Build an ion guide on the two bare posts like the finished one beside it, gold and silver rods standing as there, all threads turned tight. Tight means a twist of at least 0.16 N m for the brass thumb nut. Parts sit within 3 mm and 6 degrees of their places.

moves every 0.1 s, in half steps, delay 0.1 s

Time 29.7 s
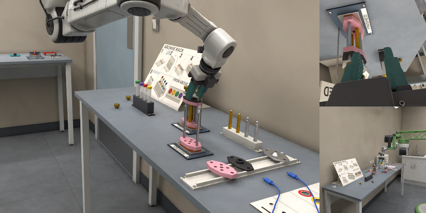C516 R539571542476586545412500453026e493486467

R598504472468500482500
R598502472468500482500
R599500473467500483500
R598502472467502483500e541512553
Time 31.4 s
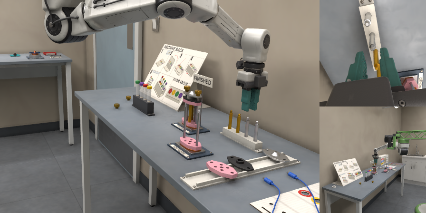C516 R581579531500600500411500454024e511490491

R501538501
R501532501501500499476
R499522501
R499510499
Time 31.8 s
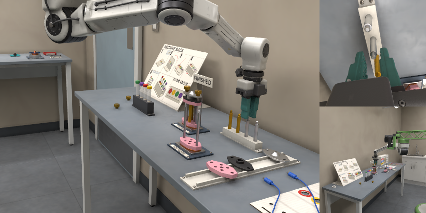C516 R581586531500600501411501454024e512495490

hold
hold
R500500500
hold
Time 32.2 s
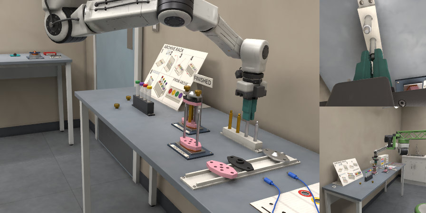C516 R581586531500600501411501454007e512495490

hold
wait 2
R500478500e497482503
R497456500e494470500
R496438499e489458498
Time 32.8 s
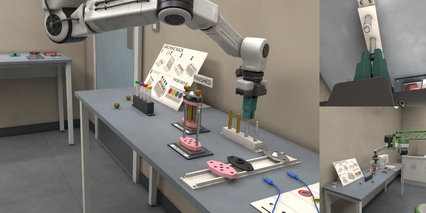C516 R581582531501600500411501453007e511492491

R487438496
R459454492
R424478486e459472441
R405494480e450494421
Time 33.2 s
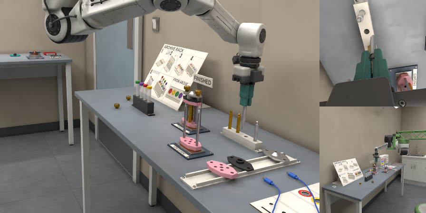C516 R572573529501600500411501454007e505484484

R398500479e446508417
R397502480e443516420
R395502479e441506431
R398500476e440494441
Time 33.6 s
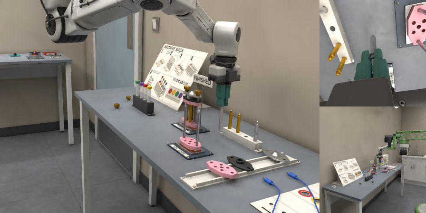C516 R551573525501600500411501454007e493485467

R399502474e439510440
R406506470e436518440
R417510466e439510451
R439514472e454502467
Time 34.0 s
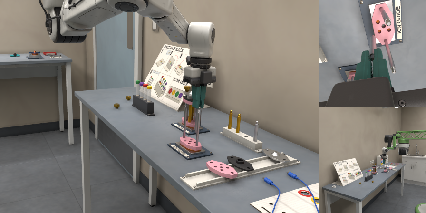C516 R531575518501600501411501454007e480486455

R462518482e475504483
R484518491
R494514497
hold
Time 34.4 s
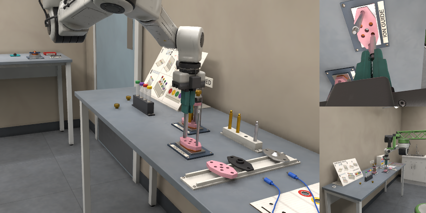C516 R526578516500600500411500454007e476488452

R500502500
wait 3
R500502500
R500506500
R500508500
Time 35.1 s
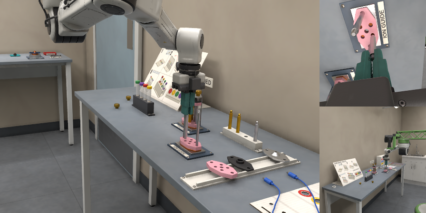C516 R526579516500600500411500454007e477489452

R500510500
R500510500
R500510500
R500510500
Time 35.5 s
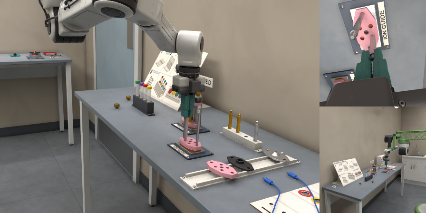C516 R526581516500600500411500454007e477490452

R500508500
R500504500
hold
hold
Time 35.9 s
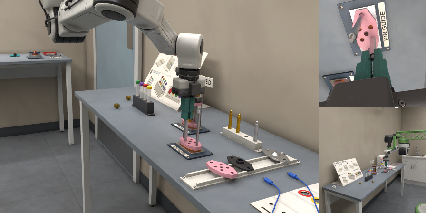C516 R526583516500600500411500454007e478491452

R500500500500500500510
R500500500500500500508
hold
hold
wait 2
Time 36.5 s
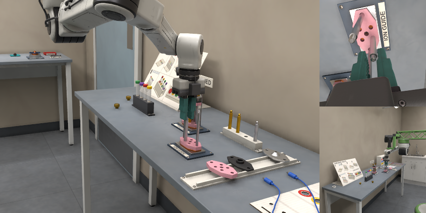C516 R526583516500600500411500454016e478491452

hold
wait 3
R504480504
R516460509
R545460522e530478527
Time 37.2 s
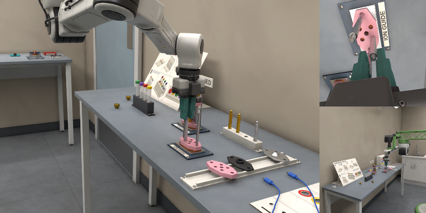C516 R527580516500600500411501454015e478489453

R571474537499500501509e558490544
R588484546e571506553
R590488546e568512556
R590490546e564514557
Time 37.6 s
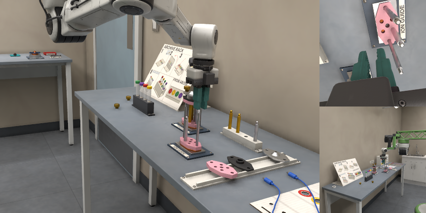C516 R542575524500600500411500454021e491489463

R590490546e561514560
R592492545e559516563
R592492545e556520566
R585496544e550522567
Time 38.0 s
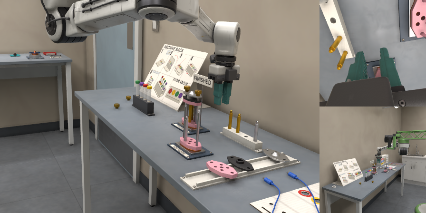C516 R561573534499600500411499454024e504493477

R576500538e543522563
R550516526e528520544
R525526511e515520522
R509526502
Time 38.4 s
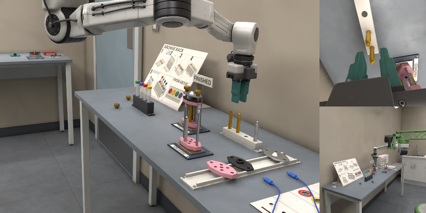C516 R575575541499600500411499454024e511498487

R503518500
R500508500
hold
hold
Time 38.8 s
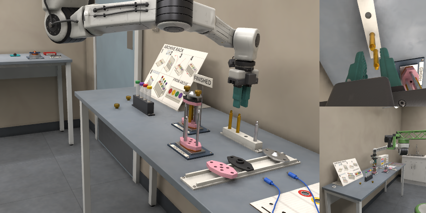C516 R575578541500600500411500453024e511499487

hold
hold
hold
R499498499
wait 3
R500516500
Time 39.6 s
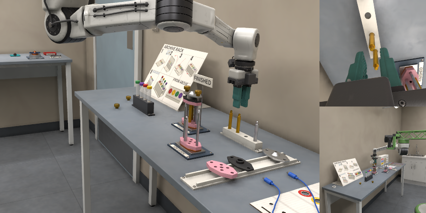C516 R575578541500600500411500454024e511499487

R501532501
R501538501
R500530500501500499476
R499520499
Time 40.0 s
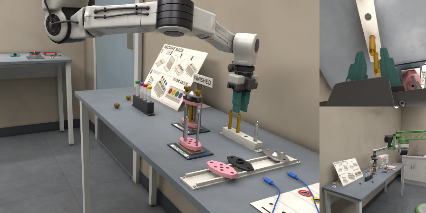C516 R576584541500600500411500453024e512503487

R500512497
hold
R500500500
hold
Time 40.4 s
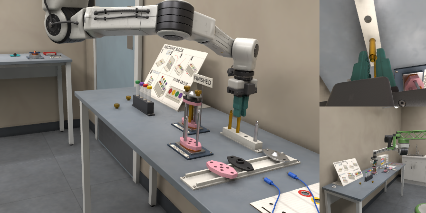C516 R576587541500600500411500454008e512505487

hold
hold
R500476500
R500454500e497468500
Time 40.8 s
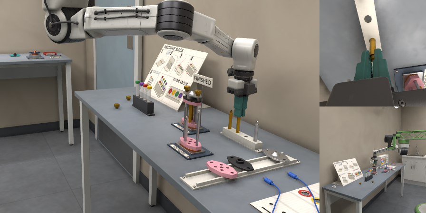C516 R576585541500600501411501454007e512504487

R497440497
R488440495
R465456476
R440476457e460468443
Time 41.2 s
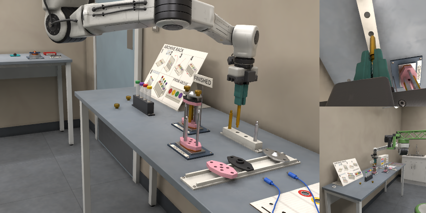C516 R572574539501600500411501454007e508496483

R423492445e448468432
R416498444
R413502441
R415502442
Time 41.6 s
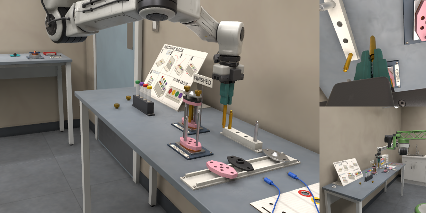C516 R555573527501600500411501454007e496491468

R415504442499500501500e433478443
R413504444
R416504449
R423508458
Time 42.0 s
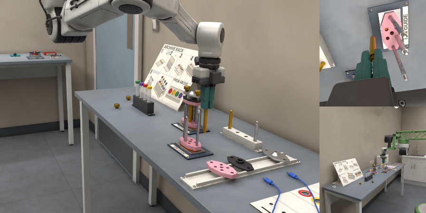C516 R538574515501600500411500453007e481487456

R443514471
R465518482
R484518491e491506492
R494514497e500500500
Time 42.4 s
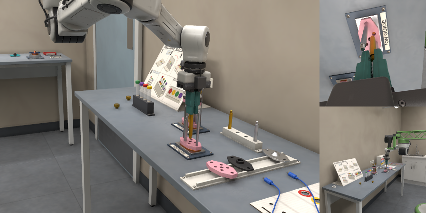C516 R529578510500600500411500454007e474488451

Re503498503
R500502500
hold
R500500500
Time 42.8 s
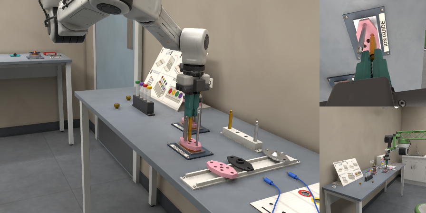C516 R529579510500600500411500454007e475488451

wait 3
R500502500
R500508500
R500510500
R500510500
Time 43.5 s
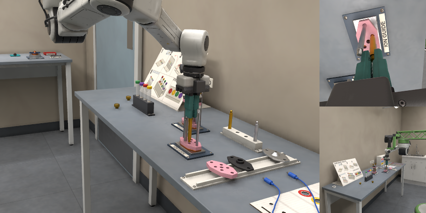C516 R529580510500600500411500453007e475489451

R500510500
R500512500
R500510500
R500506500
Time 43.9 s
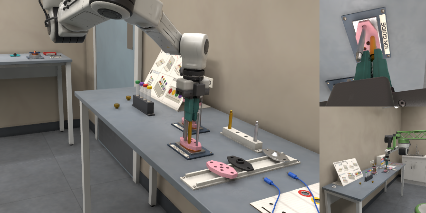C516 R529583510500600500411500453007e476491451

hold
hold
R500500500500500500510
R499500499500500500508
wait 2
R499500501
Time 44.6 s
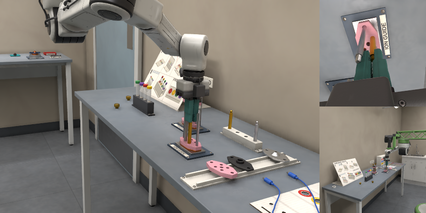C516 R529583510500600500411500454014e476491451

hold
hold
hold
R507478504
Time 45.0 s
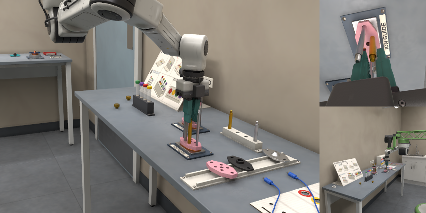C516 R529583510500600500411500454015e476491451

R519458509
R547460526
R573474544500500500509e562492545
R580484564
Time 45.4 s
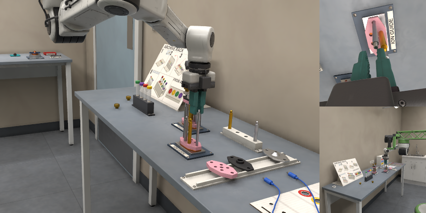C516 R538576516500600500411500454015e483488456

R575488572
R571492577
R571492580e569512570
R571490580e565510574
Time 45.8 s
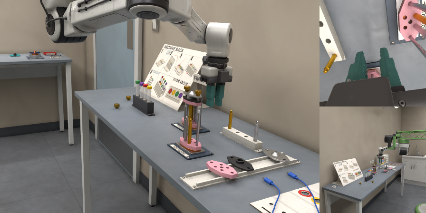C516 R553574532500600500411500454024e498491470

R569492578e559514575
R566494576e554518575
R559498569e545514573
R541512547
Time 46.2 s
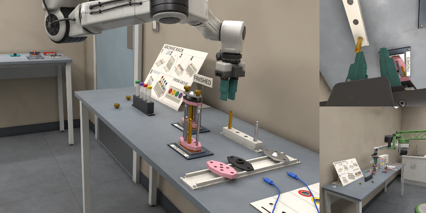C516 R567573548500600500411500454024e510494487

R521528524
R507528507
R501518501
R499508499
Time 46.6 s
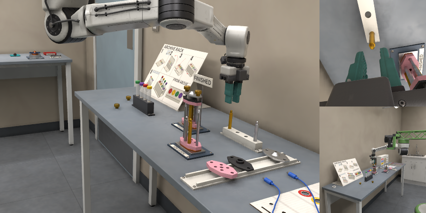C516 R570578551500600500411500453024e512498490

hold
hold
hold
R503516500
R503532500
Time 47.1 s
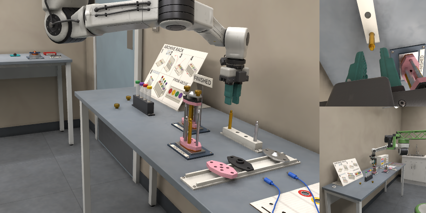C516 R570578551500600500411500453024e513499490

R501536501
R500530500500500500476
R500520500
R499512499
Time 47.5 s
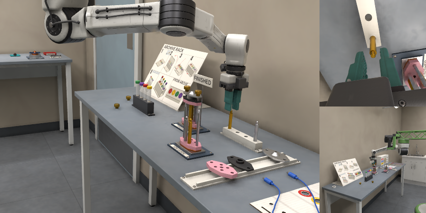C516 R570586551500600500411500453024e513503491

hold
hold
hold
hold
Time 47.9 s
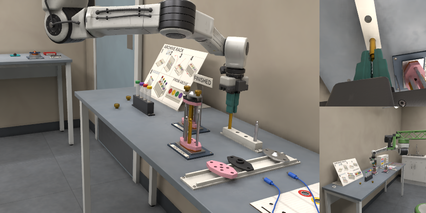C516 R570587551500600500411500453007e513504491

R499476501e499480501
R499452501e496468499
R496436496e491462492
R486438485e485462481
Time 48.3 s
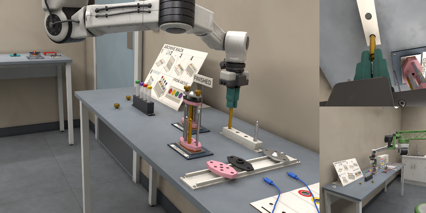C516 R570579551500600500411500453007e512498490

R464456462e471466455
R439482440e454472429
R424496426e442474418
R419500425e436478419
